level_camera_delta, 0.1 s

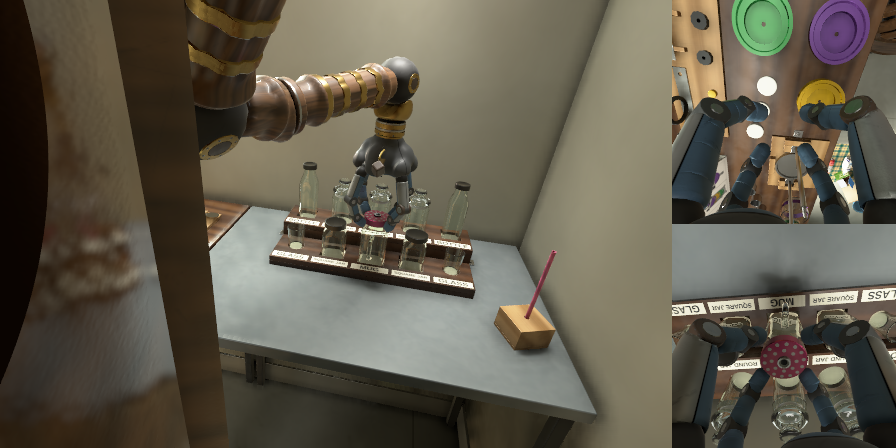R 119 359 732, 0 100 0, -50 0 87, 64, tips 0 -41 179, 41 0 179, 0 42 179, -41 0 179. L -497 326 710, 0 100 0, 65 0 -76, 59, tips 0 39 179, 40 0 179, 0 -39 179, -39 0 179. Base. Camera 493, 3 47 88, 100 -7 0

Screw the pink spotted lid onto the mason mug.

R500501501500501500497t500502500i498500500m500497500r503500500 L500500500t500500500i500500500m500500500r500500500 B500500500
